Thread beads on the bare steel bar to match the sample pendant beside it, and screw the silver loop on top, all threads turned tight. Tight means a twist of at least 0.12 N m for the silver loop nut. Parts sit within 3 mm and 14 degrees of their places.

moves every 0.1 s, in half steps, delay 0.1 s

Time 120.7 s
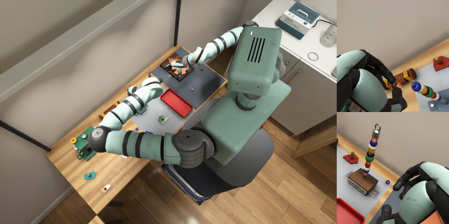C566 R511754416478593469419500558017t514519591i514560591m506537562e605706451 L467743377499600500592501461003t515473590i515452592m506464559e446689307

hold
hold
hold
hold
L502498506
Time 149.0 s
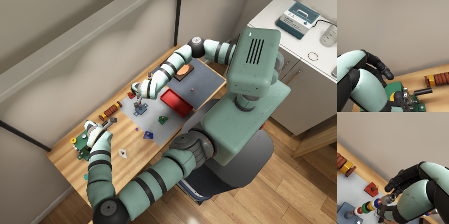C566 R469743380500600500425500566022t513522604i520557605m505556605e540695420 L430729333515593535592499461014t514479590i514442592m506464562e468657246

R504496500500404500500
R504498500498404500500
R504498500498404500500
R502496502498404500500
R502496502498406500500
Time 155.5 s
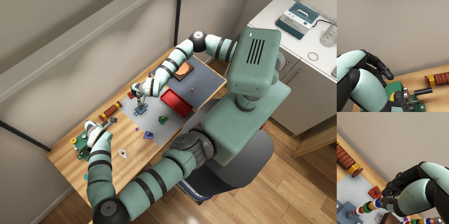C566 R469743379500600499440501580004t515533604i520547605m506551605e534687412 L430729333515593535592500461014t514479590i514442592m506464562e468657246

R504496506502530500500t499500500i500501500m500501500
Rt500499500m500502500
Rt500500499i501502500m500503500
Rt500500499i500502500m500503500
Rt499499499i500504500m500504500
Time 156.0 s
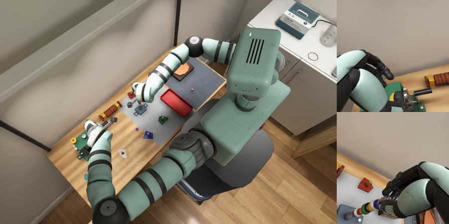C566 R468743380499600501459499591011t516528605i521549605m505553605e533685409 L430729334515593534592500461014t514479590i514442592m506464562e468657246

Rt497495499i500506500m500504500
Rt496494499m500502500
Rt497495500i500504501m500500501
R504498500498472500500t499498500m500499500
R504498500498432500500i499501500m500499500e528514554
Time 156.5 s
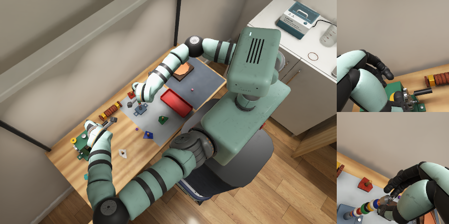C566 R468743380500600500456500590022t513522604i521556605m505557605e534686411 L430729334515593535592500461014t514479590i514442592m506464562e468656246

R506496500500410500500
R506496500500406500500
R506498502500404500500
R504498502500404500500
R504498500498404500500
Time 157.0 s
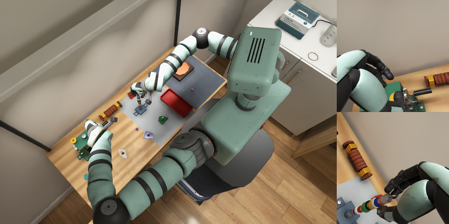C566 R469743380501600501404500526022t513522604i520556605m505556605e545691428 L430729334515593535592500461014t514479590i514442592m506464562e468656246

R502496500498404500500
R502496502498404500500
R502496502498406500500
R502494502498406500500
R502496502498406500500m500499500
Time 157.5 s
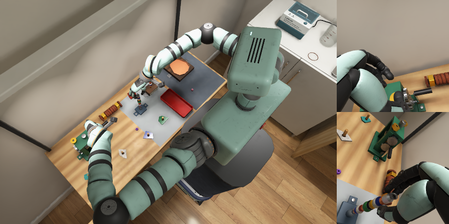C566 R469743380501600501420501441022t513522604i520556605m505556605e549693431 L430729334515593535592500461014t514479590i514442592m506464562e468656246

R502496500498404500500t500504500i500496500m500495500
R502496500498404502500
R502496498498434502500m500495500
Rt500503501i500496501m500501500
R506496500502524500500t500503501
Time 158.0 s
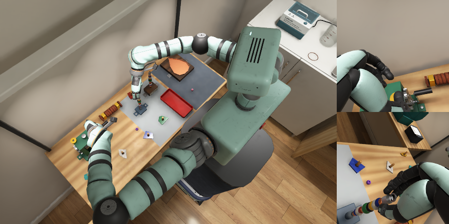C566 R469743380500600499481499402014t513525604i520552605m505551605e541696420 L430729333515593535592499461014t514479590i514442592m506464562e468656246

R506496502502566500500t500504500i500495500
R506498502502588500500t500506500i500493500
R504498500500594502500t500506500i500498499
R502498500500594502500t500505500
R502498500498594500500t500504500
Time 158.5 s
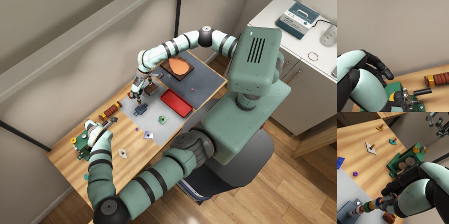C566 R469743380501600501423501436008t513531605i521549606m505555606e549691432 L430729334515593535592500461014t514479590i514442592m506464562e468656246

R502496500498594500500t501505498i499492498m500497499e492480497
R500496500500596502500t501511496i498489498m500494498
R498496500500596502500t502515494i497487497m499492497
R500496502500596502500t502515494i497490497
R500496504500596500500t502516493m500493497
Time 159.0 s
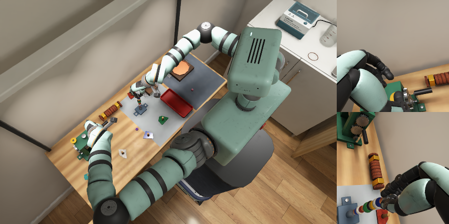C566 R469743379501600500402501520003t512533605i521545606m505553605e543687426 L430729333515593535592500461014t514479590i514442592m506464562e468656246

R500496504500596500500
R500496506502596500500t503515494e452476425
R500496506502594500500t503514495m500495498
R502496506502568500500t501507498i499497499m500498499
R504496506500530500500t500501500i500501500m500501500
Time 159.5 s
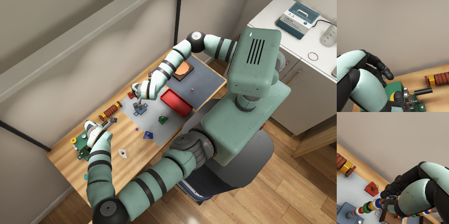C566 R468743379500600500452500588003t511532605i521543606m506551605e533682409 L430729333515593535592499461014t514479590i514442592m506464562e468657246

Rt500500499i500502500m500502500
R506496506t501500499i500503500m500502500
Rt500500499i500503500m500503500
Rt500499499i500504500m500504500
Rt500495499i501512499m500507500
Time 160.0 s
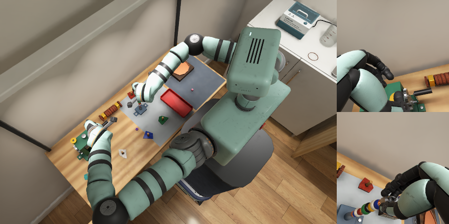C566 R468743380500600500458500591012t512527605i521548606m506555605e532682408 L430729334515593534592500461014t514479590i514442592m506464562e468656246

Rt500494499i499512499m500504500
Ri499506500m500501501
R504498500500496500500t500498500m500498500
R504498500500464500500m500497500
R504498500500428500500t501501501i500499500
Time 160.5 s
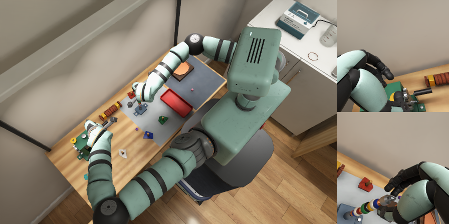C566 R469743380500600500454500589024t512521604i520557606m506558605e534682411 L430729333515593535592499461014t514479590i514442592m506464562e468656246

R506496500498410500500
R506496502498406500500
R504496502500404500500
R504498500500404500500
R504498500498404500500e535504542
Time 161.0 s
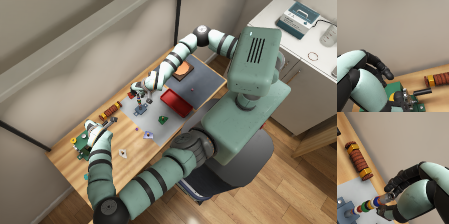C566 R469743380501600501403501523022t513522605i520557606m506556605e545688428 L430729334515593535592500461014t514479590i514442592m506464562e468656246

R504496500498404500500
R502496502498406500500
R502496502498406500500
R502496502498406500500
R502496502498406500500t500503500i500497500m500498501
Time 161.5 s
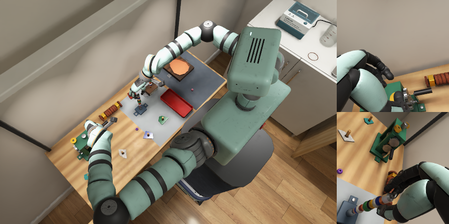C566 R469743380501600501422501438022t513522605i520557606m506556605e549691431 L430729334515593535592500461014t514479590i514442592m506464562e468656246

R502496500498404500500t500506500i500494500m500496501
R502496498498408502500m500495500
R502496498498442502500t500506500i500494500m500500499
R504496500500484500500t500506500i499494500
R506498502502532500500t500506500i499494500m500502500
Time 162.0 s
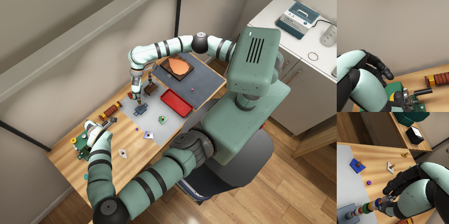C566 R469743380500600499481499402010t513529605i521550606m506553605e541695421 L430729333515593535592499461014t514479590i514442592m506464562e468656246

R506498502502572500500t500502499i499498499m500499500
R504496502500590500500t500506497i499496498m500497499
R502498500500594502500t501509496i499494497m500494498
R500498498500596502500t501513495i498492497m499492497
R500496500500596502500i498492497e501462508
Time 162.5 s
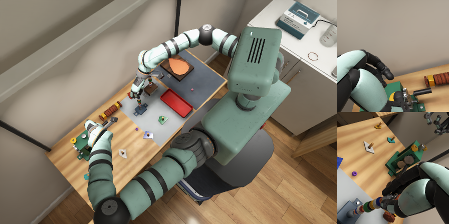C566 R470743380501600501421501438005t513533604i520548605m506554605e549688432 L430729334515593535592500461014t514479590i514442592m506464562e468656246

R500496500500594502500
R500496502500594502500
R500496504500596502500t501512495i499495498
R500496504500596500500
R500496506502596500500e453478439
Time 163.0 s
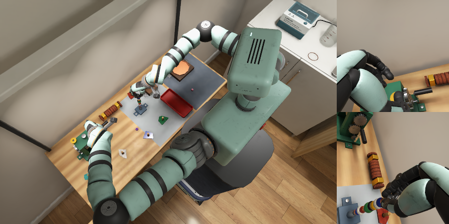C566 R469743379501600499403501523003t513534604i520546605m505553605e542684426 L430729333515593535592500461014t514479590i514442592m506464562e468657246

R500496506502596500500
R501494508502596500500
R503494508502590500500t500510496i499496498m500495498
R505494508504560500500t500504499i499499500m500499500
R505496508504524500500t499500500i500501500m500501500
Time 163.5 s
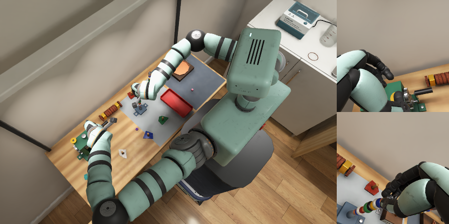C566 R468743379500600499454501589004t514532604i520546604m505552604e532679408 L430729333515593535592499461014t514479590i514442592m506464562e468657246

R506496506t500500499i500502500m500502500
Rt500500499i500502500m500503500
R506496504500500500500t499500499i500502500m500504500
Rt499496500i500506500m500506501
Rt498495500i500508500m500504501
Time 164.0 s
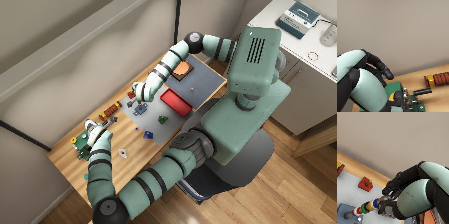C566 R469743380500600500459500591013t515527604i521550605m505555604e532679407 L430729334515593534592500461014t514479590i514442592m506464562e468656246

R502498500t498495500m500501500
R502498500500490500500t499497500i499503500m500498500
R504498500500456500500
R506498500500422500500
R506496502500408500500
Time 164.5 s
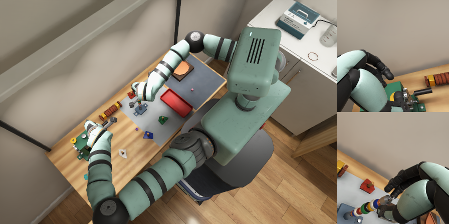C566 R469743380500600500439500579022t513522604i520557605m505556605e536681415 L430729333515593535592499461014t514479590i514442592m506464562e468656246

R506496502498404500500
R504498500498404500500e545518561
R504498500500406500500
R502496500500404500500
R502496500498404500500
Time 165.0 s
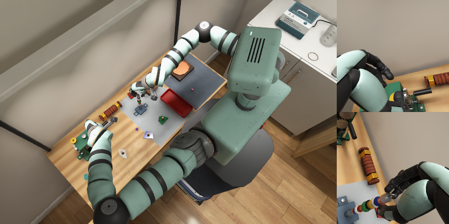C566 R469743380501600501400501501022t513522604i520557605m505556605e547685431 L430729334515593535592500461014t514479590i514442592m506464562e468656246

R504496502498406500500
R502496504498406500500
R500496502498406500500
R502496500498404500500t500503500i500498500m501497500
R502496500498404500500t500505500i500496500m501495500
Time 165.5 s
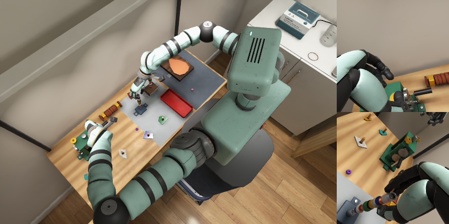C566 R469743380501600501437501422021t513522604i520557605m505556605e547692429 L430729334515593534592500461014t514479590i514442592m506464562e468656246

R502498498498414500500i500496500m500495500
R504498498498450502500t500504500i500496500m500501500
R506496500500494502500t500504500i500496500m500502500
R506496502502542500500t500504500i500496500
R504496502502576500500t500504500i500495500
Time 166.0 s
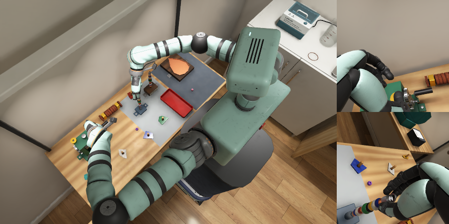C566 R469743380500600500474500403011t513529604i520551605m506554605e544694425 L430729333515593535592499461014t514479590i514442592m506464562e468656246

R504496502500590500500t500504500i500501500
R504498500500594500500t499504500
R502498498500596502500t499504500
R502498498500594502500t500502500i500498500m500499500
R502496498498594500500t501506498i499495499m500496499
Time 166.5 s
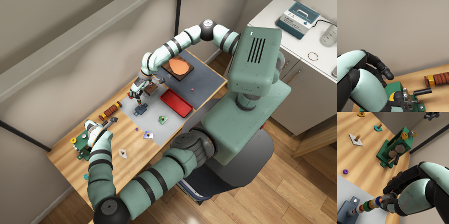C566 R469743380501600501410501457009t512532605i520552606m506555606e548683432 L430729334515593535592500461014t514479590i514442592m506464562e468656246

R500496498498596500500t502511496i499492498m499494498
R500496500500596502500t503515494i498491497m499493497
R500496500500596502500
R500496502500596502500t502516493i498491497
R500496502500596500500m500496499
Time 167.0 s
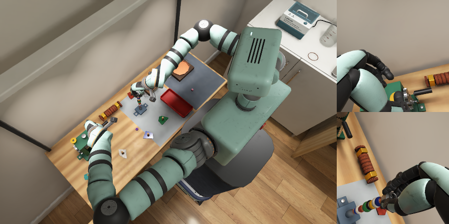C566 R469743379500600499410501544005t513533605i520550606m505551604e539679421 L430729333515593535592500461014t514479590i514442592m506464562e468656246

R498496504502596500500t502516494m500497499
R500496504502586500500t501512496i498494498m500498499
R502496504500552500500t501504499i500499500m500500499
R502496506500520500500t501501500i500502500m500501500
Rt501500499i500503500m500502500
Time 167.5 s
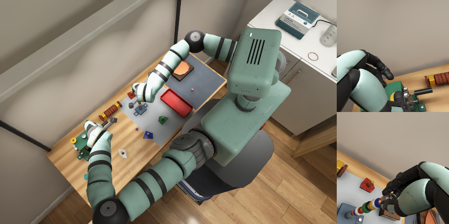C566 R468743379500600500457500590007t512530605i521549606m505550604e532676407 L430729333515593535592500461014t514479590i514442592m506464562e468657246

Rt501500499i500503500m500503500
Rt500501499i500503500m500504500
Rt500495499i500506500m500506501
Rt500494499i500504500
Rm500502501
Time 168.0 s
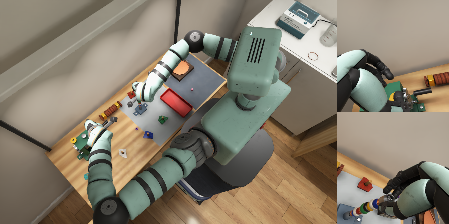C566 R469743380500600501458499591018t513525605i520555605m505556604e531676407 L430729334515593535592500461014t514479590i514442592m506464562e468656246

R504496500498486500500t500498500m501499501
R504496500498448500500e517504543
R506498500500418500500
R506498500500406500500
R506498502500404500500
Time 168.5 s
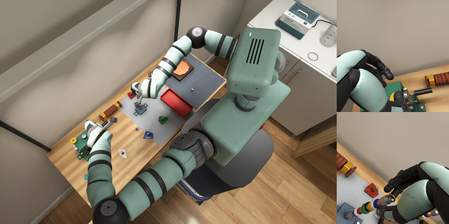C566 R469743380500600500424500565022t513522604i521556605m506556606e538679419 L430729334515593535592500461014t514479590i514442592m506464562e468657246

R506498502500404500500
R504498500498404500500
R504498500498404500500
R504496500498406500500
R502496502498406500500
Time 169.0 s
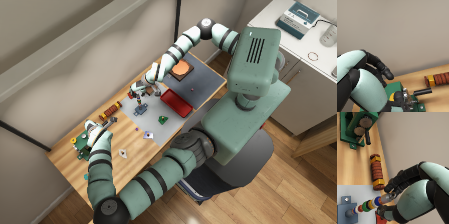C566 R469743380501600501402501479022t513522605i521556605m506556606e548683432 L430729334515593535592500461014t514479590i514442592m506464562e468656246

R502498502498404500500
R500496502498406500500
R502496500498404500500t500505500i499495500m500495500
R502498500500404500500m500494500
R504498500498420502500t500505500i500494500m500494500
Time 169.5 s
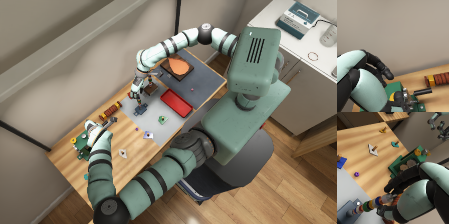C566 R469743381501600501456501410017t513524605i520554606m506554606e544693425 L430729334515593534592500461014t514479590i514442592m506464562e468656246

R504496498498458502500t500505500i500498500m500500499
R506496500502504500500t500504500i500501500
R506496504502550500500t500505500i500501500
R506498502502580500500t500505500
R504498500500592500500t500505500
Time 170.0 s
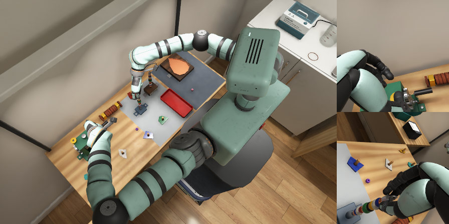C566 R469743380501600501457501410010t513531605i520552606m506554605e546692428 L430729334515593535592500461014t514479590i514442592m506464562e468656246

R502496498500596502500t500505500
R502496498500596502500t500504498i499496499m499497499
R504496498498594502500t501509496i499493498m499495498
R502498498498594500500t502514494i498491497m499493498
R500496498498594500500t502514494m500494498
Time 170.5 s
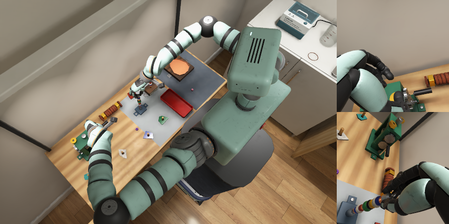C566 R469743380501600501403501477006t512534604i520552606m505552605e546679431 L430729333515593535592499461014t514479590i514442592m506464562e468656246

R500496500500596502500t502514494
R500496500502596502500e456478441
R500496502500596500500m500497498
R498496504500596500500
R500496504502596500500
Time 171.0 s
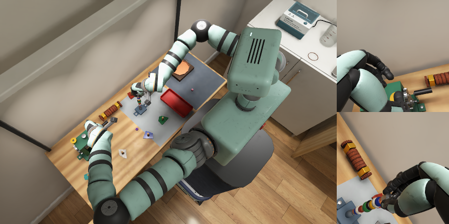C566 R469743379500600499421501562005t512532604i520550605m505550604e535675415 L430729333515593535592500461014t514479590i514442592m506464562e468657246

R500494504502582500500t502510497i499496499m500499500
R502494504500546500500t500502499i500499500m500500501
Rt501500500i500502500m500501500
R504496506t501500500i500503500m500502500
Rt500500499i500503500m500503500
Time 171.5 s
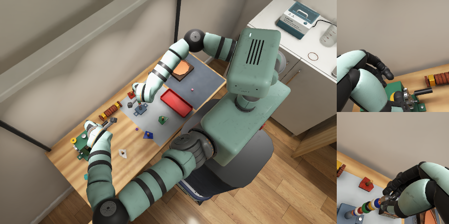C566 R469743380500600500458500591009t512529605i520551605m505551604e531673406 L430729334515593535592499461014t514479590i514442592m506464562e468657246

Rt500500499i500503500m500503500
Rt500495499i500504500m500505500
Rt500494499i500503500m500503501
hold
Rt500498500e500516502
